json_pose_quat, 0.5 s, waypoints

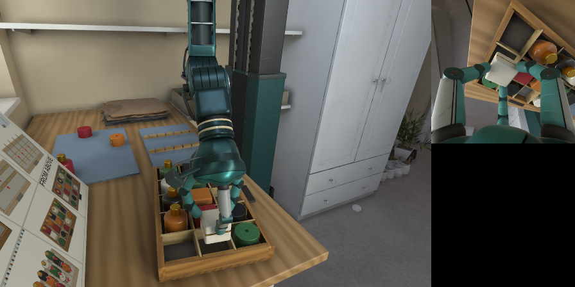R 220 432 857, 0 0 -100, -17 -99 0, 54, tips 0 -34 151, 31 18 152, -31 18 152. Base. Camera 382 768 1179, -39 -82 -42, -91 42 3
{"arm": {"position": [0.220, 0.432, 0.857], "rotation": [0.001, 0.996, -0.086, 0.001], "gripper": 0.054, "thumb": [0.000, -0.034, 0.151], "index": [0.031, 0.018, 0.152], "middle": [-0.031, 0.018, 0.152]}, "base": [0.000, 0.000, 0.000]}

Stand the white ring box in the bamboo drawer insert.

{"arm": {"position": [0.222, 0.431, 0.827], "rotation": [0.000, 0.996, -0.090, 0.001], "gripper": 0.039, "thumb": [0.000, -0.027, 0.149], "index": [0.019, 0.010, 0.148], "middle": [-0.018, 0.012, 0.148]}, "base": [0.000, 0.000, -0.001]}
